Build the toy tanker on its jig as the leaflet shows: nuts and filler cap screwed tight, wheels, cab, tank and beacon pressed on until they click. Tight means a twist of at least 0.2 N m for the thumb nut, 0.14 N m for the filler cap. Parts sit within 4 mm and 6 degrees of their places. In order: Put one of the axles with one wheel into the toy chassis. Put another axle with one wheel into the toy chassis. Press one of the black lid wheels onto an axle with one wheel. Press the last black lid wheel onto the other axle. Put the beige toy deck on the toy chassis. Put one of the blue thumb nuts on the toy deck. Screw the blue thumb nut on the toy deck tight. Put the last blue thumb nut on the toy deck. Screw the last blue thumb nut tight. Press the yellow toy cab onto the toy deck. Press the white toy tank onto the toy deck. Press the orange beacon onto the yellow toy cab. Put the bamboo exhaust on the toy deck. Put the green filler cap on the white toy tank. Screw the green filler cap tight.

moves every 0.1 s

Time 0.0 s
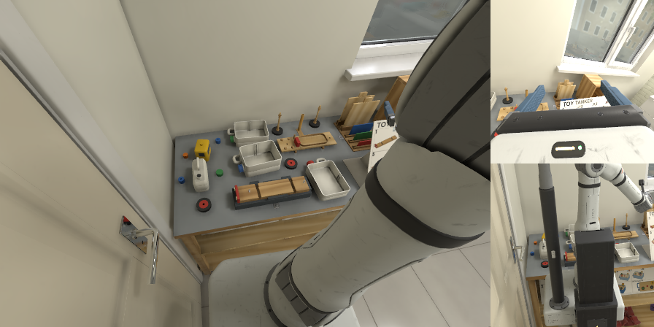C551 R607580368525511596591464481110e535513271 E492551

R500500500500500500495
R498505507499498502500
R496512519496494506487
R493520532493491509500
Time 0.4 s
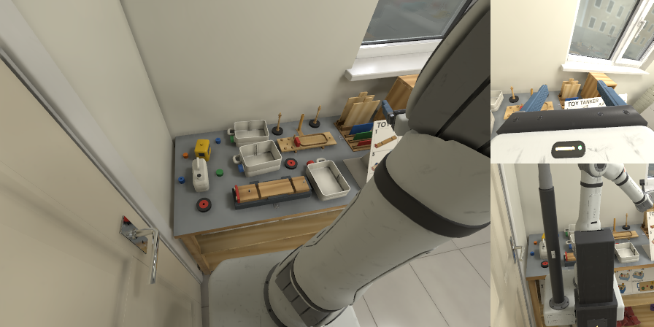C551 R607582372520515597593467486097e538514273 E492551

R491526542491489512492
R489530548489488513500
R489533551488488512491
R489533552488489510500
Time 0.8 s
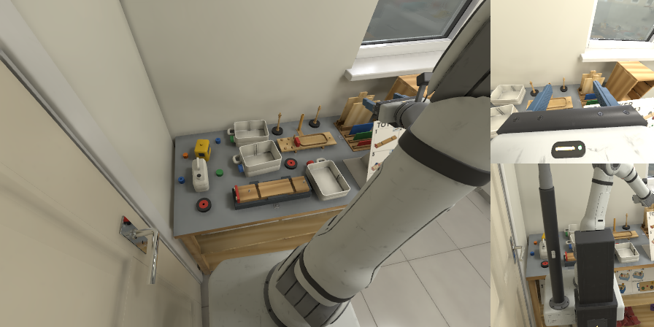C551 R601597395497534594599486508080e551517287 E492551

R489533552487490509491
R489533551487492507500
R490533551488493506491
R491532552489494504500
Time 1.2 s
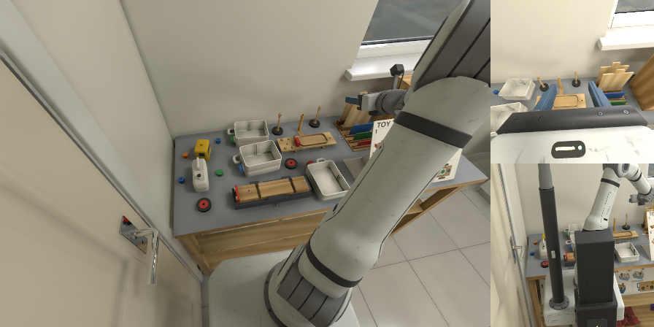C551 R597610415483549586598498521063e561525306 E492551

R492532552489496502491
R491532552489498501500
R491532552491499500491
R493531552492500498500
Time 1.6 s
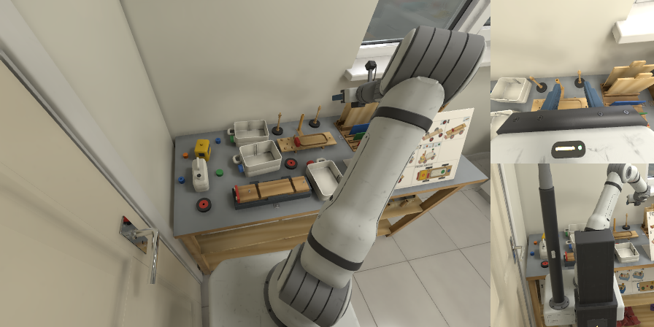C551 R593626440478563575597503525045e566538325 E492551

R494530551494501497494
R494527546496502497500
R495524540497502497497
R496521534498502498500
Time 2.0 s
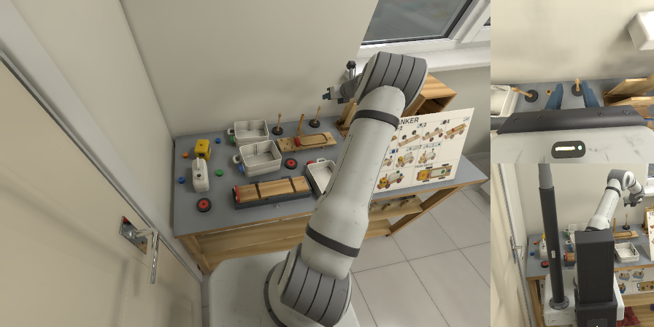C551 R590636457482568571597501523036e566553341 E492551

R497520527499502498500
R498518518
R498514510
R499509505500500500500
